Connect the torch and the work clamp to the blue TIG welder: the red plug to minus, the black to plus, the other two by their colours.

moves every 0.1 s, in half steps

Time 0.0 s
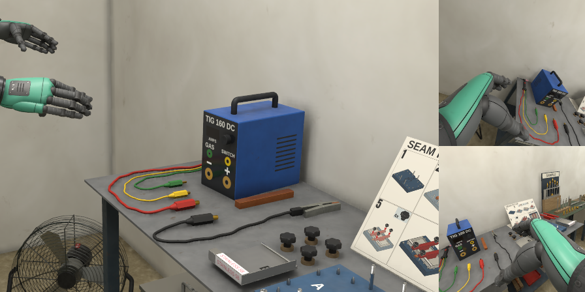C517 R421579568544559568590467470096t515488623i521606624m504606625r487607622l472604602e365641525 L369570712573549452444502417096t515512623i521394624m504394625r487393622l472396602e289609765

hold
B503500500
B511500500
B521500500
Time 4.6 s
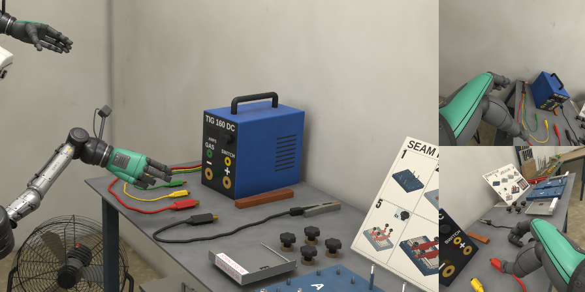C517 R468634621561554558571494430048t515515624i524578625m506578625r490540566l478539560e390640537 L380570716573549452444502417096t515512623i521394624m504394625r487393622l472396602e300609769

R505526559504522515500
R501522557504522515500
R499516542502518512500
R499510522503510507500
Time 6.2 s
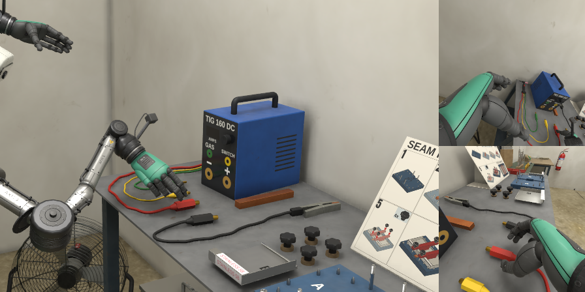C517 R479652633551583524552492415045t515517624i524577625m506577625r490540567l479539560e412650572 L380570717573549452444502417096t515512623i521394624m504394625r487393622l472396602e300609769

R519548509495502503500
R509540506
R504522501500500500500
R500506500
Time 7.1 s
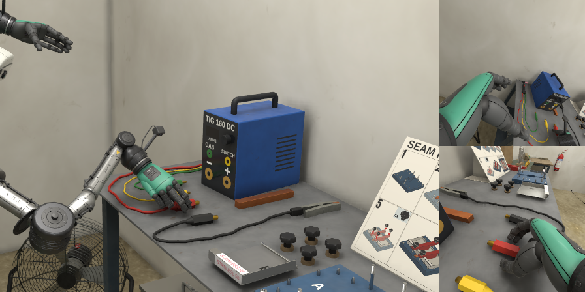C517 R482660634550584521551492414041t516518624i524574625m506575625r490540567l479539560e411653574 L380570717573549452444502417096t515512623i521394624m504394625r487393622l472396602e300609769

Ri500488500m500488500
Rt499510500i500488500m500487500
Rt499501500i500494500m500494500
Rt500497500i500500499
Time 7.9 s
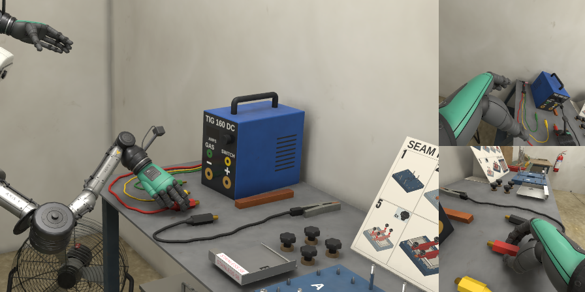C517 R482660634550584521551491414020t515529624i524563625m507565625r490540564l479539557e411653574 L380570717573549452444502417096t515512623i521394624m504394625r487393622l472396602e300609769

Ri498487496m499489496r500500497l501501497
Rt502521493r500500497
Rr500500497
R500500502r500500497l500500498
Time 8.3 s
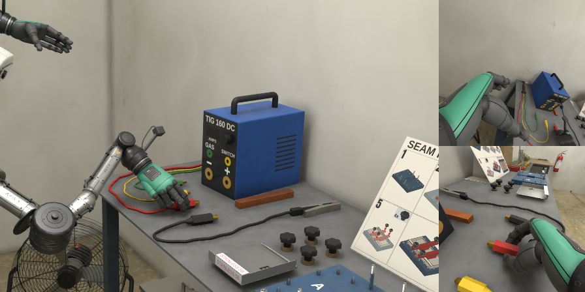C517 R482660634550584521551491414020t515529624i524563626m507565625r490540561l479540555e411653574 L380570717573549452444502417096t515512623i521394624m504394625r487393622l472396602e300609769

R501478506
R502452514r500501497l500500498e518478517
R504448537500496500500t502515496i499490497m499492497l500501498
R505464559500494500500t502516496
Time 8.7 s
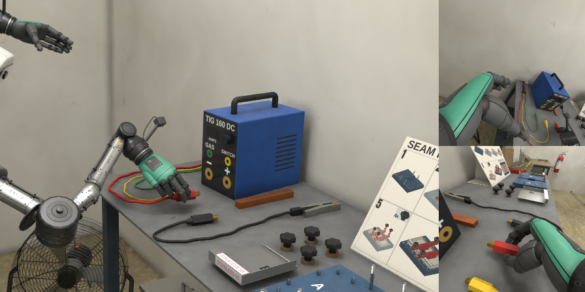C517 R483653638550584521552491415020t515529624i524563626m506564625r490541558l479540552e414650578 L380570717573549452444502417096t515512623i521394624m504394625r487393622l472396602e300609769

R507484572502494498500t502518494i499489496m499491496r500501499
R510494577502494498500t503521493i498488496m500490496l500501499
R510498577500494498500t503522493i498488496r499501499
R508498576500494498500m500490496r499501499e507486560
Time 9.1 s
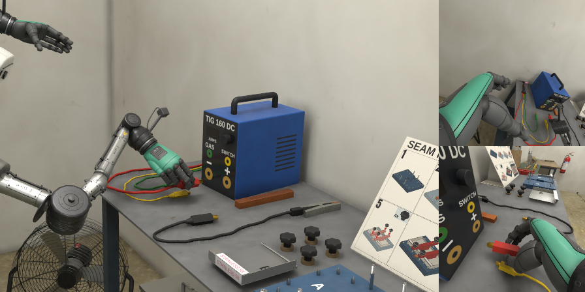C517 R484651652549584524555492417019t514529624i524562625m506564625r490541557l478542551e417648592 L380570717573550452444502417096t515512623i521394624m504394625r487393622l472396602e300609769

R508500566500494498500r499501499e504486549
R506498552e502488541
R503500531502498500500
hold
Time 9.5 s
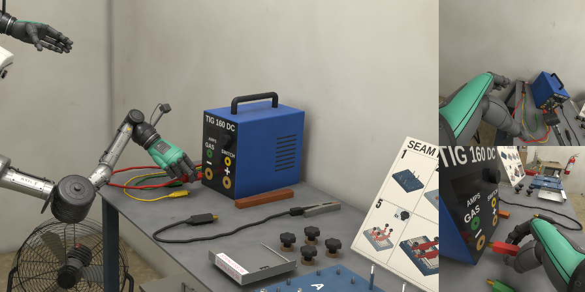C517 R486651665549583525558491419019t514529624i524562625m506564625r490542556l478542551e417645601 L380570717573549452444502417096t515512623i521394624m504394625r487393622l472396602e300609769

hold
hold
hold
R504500503503500496500
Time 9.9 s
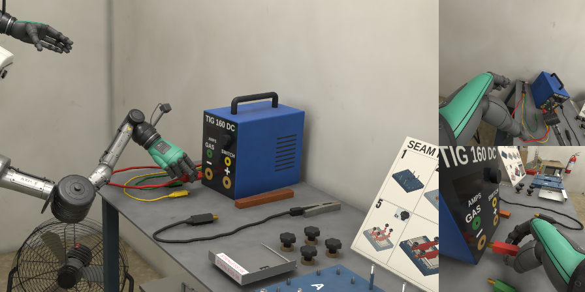C517 R486651665549583526558492419019t514529624i524562625m506564625r490542556l478542551e417646601 L380570717573549452444502417096t515512623i521394624m504394625r487393622l472396602e300609769

R509502506503502494500
R513502506
R511500508
R509498509
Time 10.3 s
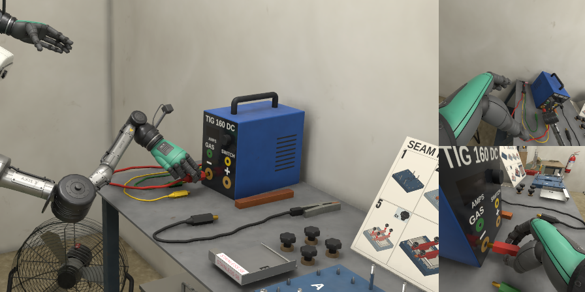C517 R488651667551582527557491418019t514529624i524562625m506564625r490542556l478542551e417645602 L380570717573549452444502417096t515512623i521394624m504394625r487393622l472396602e300609769

R509498509t504522493r500501500
R509498507
R509498506
R505498505
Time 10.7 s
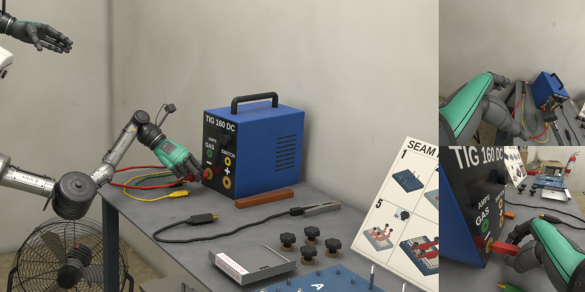C517 R490651668551582527557491418019t514529624i524562625m506564625r490543556l478542551e417645604 L380570716573549452444502417096t515512623i521394624m504394625r487393622l472396602e300609769

hold
Rt506522493i498488496
hold
Rt507526490i497485495m499487495
Rt508536483i496480492m499482492
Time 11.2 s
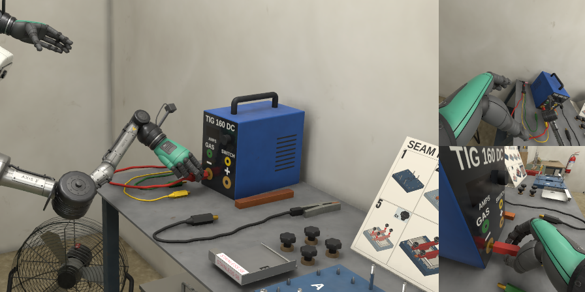C517 R490651668551582527557491418019t514529624i524562625m506564625r490543556l478542551e417645604 L380570716573549452444502417096t515512623i521394624m504394625r487393622l472396602e300609769

R503500505t508538482m499482491
R507500509500502500500t508538482i497478491m499481491
R512502514500504500500
R515504519500504500500
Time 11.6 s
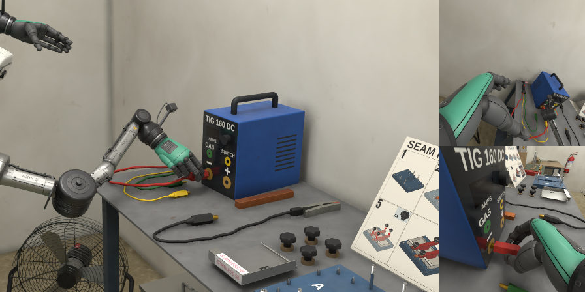C517 R491651669551582526556491418017t513531623i523562625m505564625r490543556l478542551e417644606 L380570716573549452444502417096t515512623i521394624m504394625r487393622l472396602e300609769

R517504521500506500500
R517502523
R516502525502504498500t508536483
R515502523
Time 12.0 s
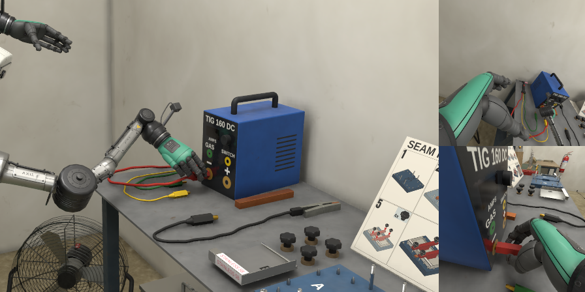C517 R493651671552582523551491415015t508532622i524562625m504563625r490543556l478542551e417642611 L379569716573549452444502417096t515512623i521394624m504394625r487393622l472396602e300609769

hold
hold
hold
R512504524500500500500
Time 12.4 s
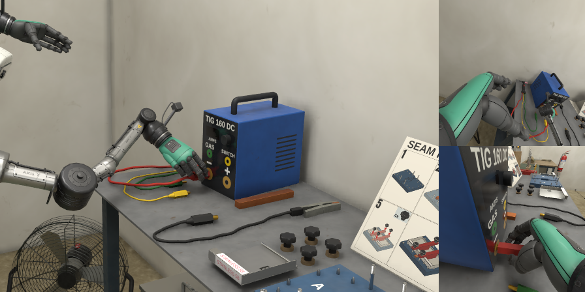C517 R494651671553582523550492414014t506533622i524562625m504563625r490543556l478542551e417642612 L379569716573549452444502417096t515512623i521394624m504394625r487393622l472396602e300609769

R516504529500502500500
R514504528
R508502524
hold
hold
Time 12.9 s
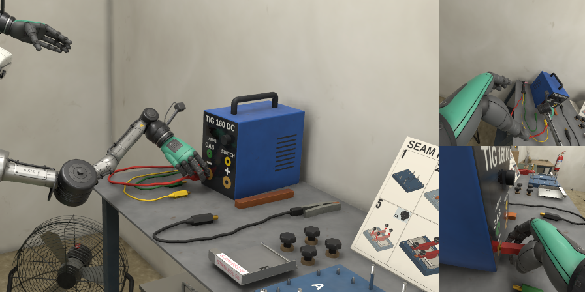C517 R495652673553582521548491413013t504535621i524563625m504563625r490543556l478542551e416640615 L379569716573549452444503417096t515512623i521394624m504394625r487393622l472396602e300609769

R501502508500486500500t511525490i497483494m501485493
R494502499502478500500t504509498i499494499m501495498
R494502499502482500500t499500500i499500500m500501500
R493500503500490500500t499499500i500500499m500501500
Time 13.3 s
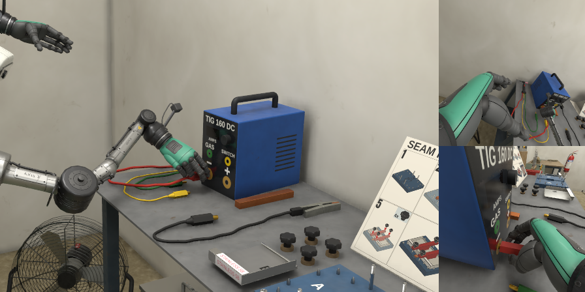C517 R494652672552581527556492417016t505534622i524566626m504564626r490543556l478542551e417643609 L380570717573550452444502417096t515512623i521394624m504394625r487393622l472396602e300609769

R490500498498494502500t498499499i500500499m500502499
R483500489t499498499i500500499m500502499
R480500483497496504500t501494500i500503499m500504499r500499501l500499501e504506472
R478500482497494504500t507489502i499505500m501507500r500500503e505504470
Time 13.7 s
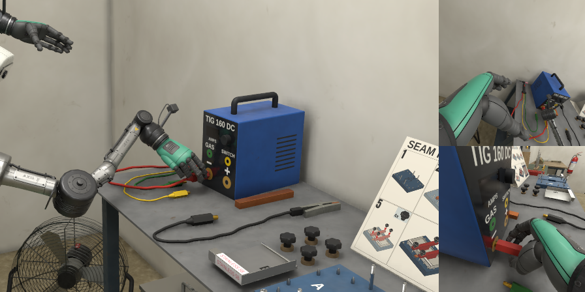C517 R491652670550582527558491419023t504531621i524568625m504568625r490543556l478542551e417644606 L380570717573549452444502417096t515512623i521394624m504394625r487393622l472396602e300609769

R480500483t509491503m502507500r500498506l501498505
R482500483500496502500t508495502i500502500m502503500r500499504l501499503
R482502483497496504500m502499500r500497504l501499506
R482502483497496504500t503500500r500498504
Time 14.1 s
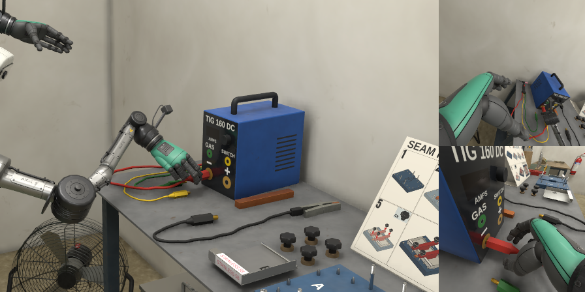C517 R487652667547584528561491422036t513522624i524572625m506574625r490541562l479540555e417646600 L380570717573549452444502417096t515512623i521394624m504394625r487393622l472396602e300609769

R490500488l500499504
Rm500499500l500500502
Rr500501501l500500501
Rr500501501
Rt500501500i500498500m500497500
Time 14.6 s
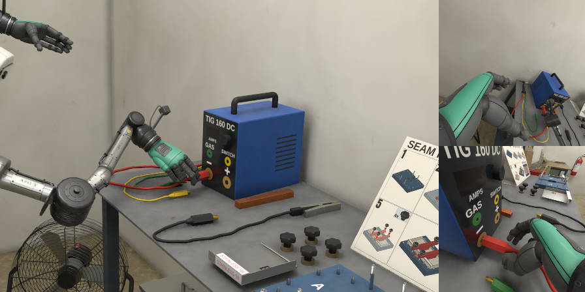C517 R486652665547584528562491422035t515522624i524572625m506572625r490540565l478539559e417647599 L380570717573549452444502417096t515512623i521394624m504394625r487393622l472396602e300609769

R500496500t500504500i500496500m500495500
R498496500m500495500
Ri500496500m500495500
Rt500503500i500496500m500495500
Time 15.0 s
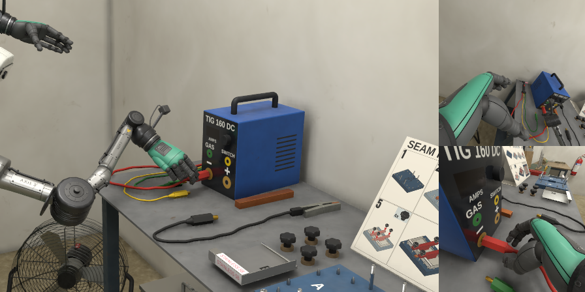C517 R486652665547584528562491422026t515526624i524567625m506566625r490540566l478539559e417646599 L380570717573549452444502417096t515512623i521394624m504394625r487393622l472396602e300609769

R500498500i500496500m500495500
Rt500503500i500496500m500495500
Rt500503500i500496500m500495500
Rt500503500i500501500m500495500
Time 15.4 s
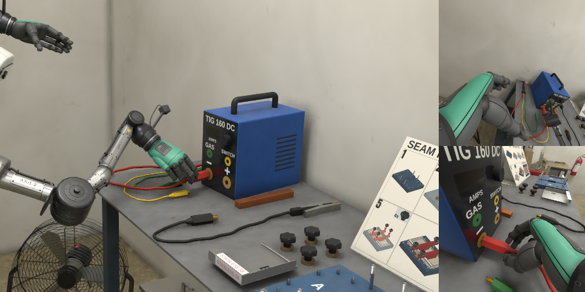C517 R486652665547584528562491422018t515529624i524564625m506559625r490540566l478539559e417646599 L380570717573549452444502417096t515512623i521394624m504394625r487393622l472396602e300609769

Rt500503500m500495500
Rt500503501m500495500
R502498500t500504500m500500499
R504496503t500504500
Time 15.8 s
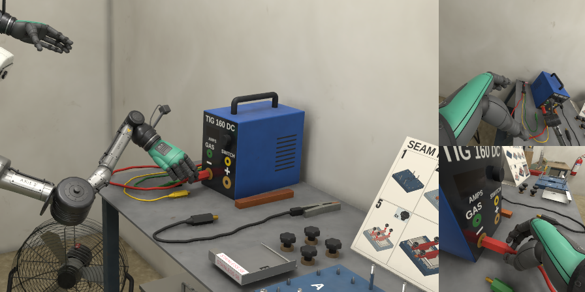C517 R486652665546584528562491422015t514532625i524566625m506558626r490540566l478539559e417646599 L380570716573549452444502417096t515512623i521394624m504394625r487393622l472396602e300609769

R507496509t501507498i499497500m500494498
R510498514t503521492i498489497m499486494r500500498l501500498
R514498516t507533485i497483494m498479490r500500497
R515500519t509537482i498484494m498478488l501500497
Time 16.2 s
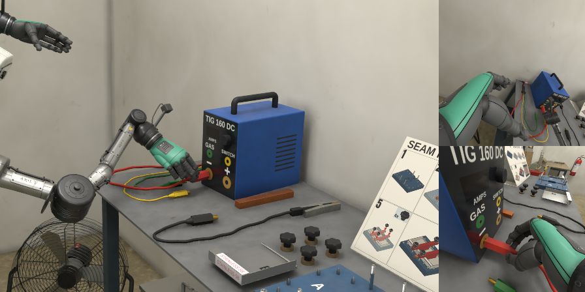C517 R487651666546585527562491422011t511533624i523561624m507558626r490540564l479539558e417645601 L379569716573549452444502417096t515512623i521394624m504394625r487393622l472396602e300609769

R513500518t509536482i498485494r500500497
Rm497479489r500500497l501500498
R512502516l500500498
Rr500500497l500500498
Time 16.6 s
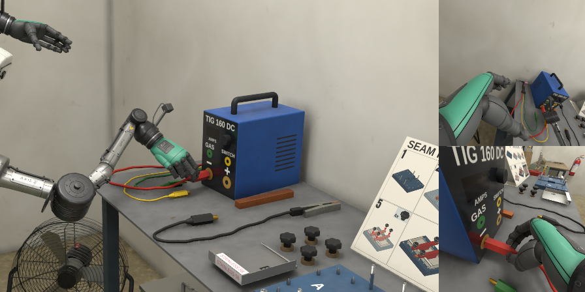C517 R487651666546585526561491421010t510534623i523560624m506558626r490540561l479540555e417645602 L379569716573549452444502417096t515512623i521394624m504394625r487393622l472396602e300609769

Rt510538480i498485494m498478488l500500498
Rt510539479i498484493m498477487r500501497l500501498
R514502516l500501498
R517500521t511540478r500501498l500501498
R518500525
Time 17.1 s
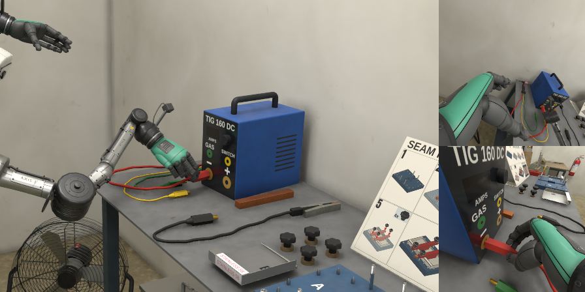C517 R488651667546585526561491421010t509534623i522560624m506558625r490541557l478541552e418645602 L379569716573549452444503417096t515512623i521394624m504394625r487393622l472396602e300609769

R518502525
R513504520r500501499l500501499
hold
hold
R506504513t511537481i499485494m499478488r499502499
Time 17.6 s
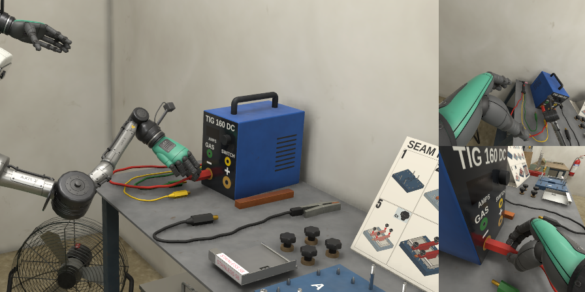C517 R488650667546585526561491421010t509535623i522561624m506559625r490542556l478542551e418644603 L379569716573549452444503417096t515512623i521394624m504394625r487393622l472396602e300609769

R501504506t510532484i499487495m499480490
R498506502t509529487i499489496m499481491
R494504497t508527489i499490497m499482492
R494502499t506525490i499491497m498483493
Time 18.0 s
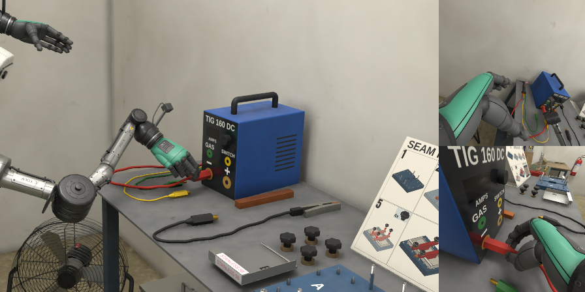C517 R487651667547584528562491422010t512535623i524561624m506558626r490543555l478542551e418645601 L380570717573549452444502417096t515512623i521394624m504394625r487393622l472396602e300609769

Rt504524490m497484492
Rt504522492i498491497m500485493
Rt504521492
Rt503516495i499493498m500489495
Rt501506498i500498499m501496498
R500502500t500500499i500501500m500501500
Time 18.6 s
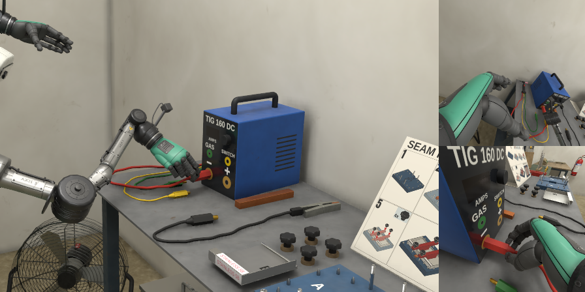C517 R487651667547584528562491422011t512534624i524562625m505558626r490543555l478542551e417646601 L380570717573549452444502417096t515512623i521394624m504394625r487393622l472396602e300609769

Rt500499500i500501500m500501500
Rt500499500i500502500m499502500
Rt500498500i500502500m500502500
R498498500t501494500i500506500m500507499r500499501l500499501
R487478490t502487500i500512500m500513499r500499502
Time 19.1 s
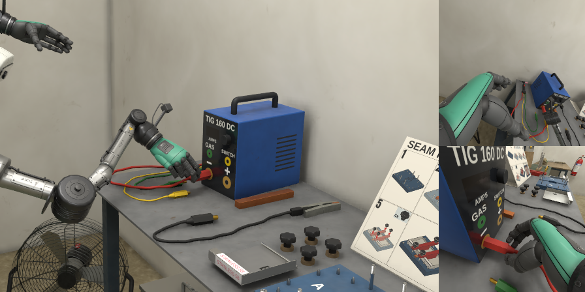C517 R487651667546584528562491422022t513529624i524567625m505564626r490543556l478541551e417646601 L380570717573549452444502417096t515512623i521394624m504394625r487393622l472396602e300609769

R475458480t502486501i500515501m501515499r500498506l501498505e505486481
R471450475i500510501r500499504l501499503
R473454480i500503500r500499507l501499506
R484472487t501498500i500498500m500501500
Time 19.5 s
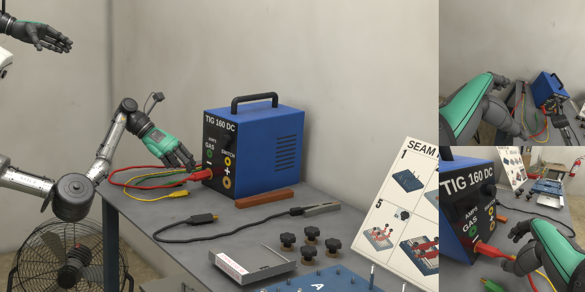C517 R481641662547584528562491422046t514517624i524579625m506577625r490541563l478540557e418643597 L380570716573549452444502417096t515512623i521394624m504394625r487393622l472396602e300609769

Rr500499505l501499504
Rr500500502l500500502
Rr500500501
R499498494
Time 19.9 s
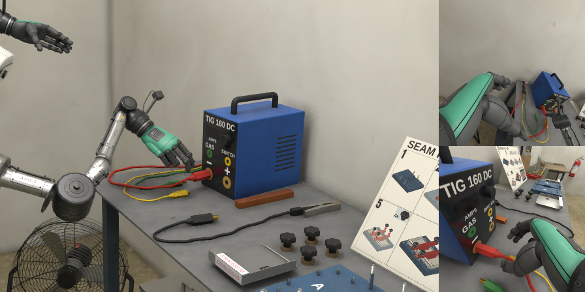C517 R481641662547584528562491422045t515517624i524577626m506577625r490540566l478539559e419643597 L380570717573549452444502417096t515512623i521394624m504394625r487393622l472396602e300609769

R503498466500504500500
R511500433500510500500
R515498407500514500500
R516498399500514500500e493500430
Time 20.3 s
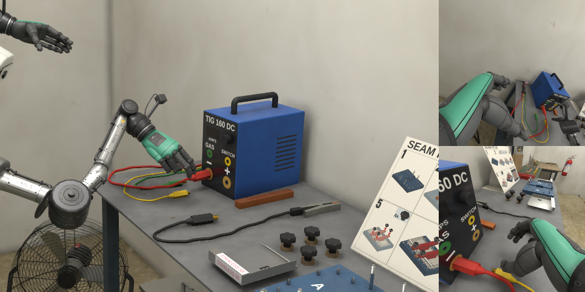C517 R484640647549584524556491418045t515517624i524577626m506577625r490540566l478539560e418644589 L380570717573549452444502417096t515512623i521394624m504394625r487393622l472396602e300609769

R514496397500514500500
R514496397500514500500
R516498399500514500500
R516502399500514500500
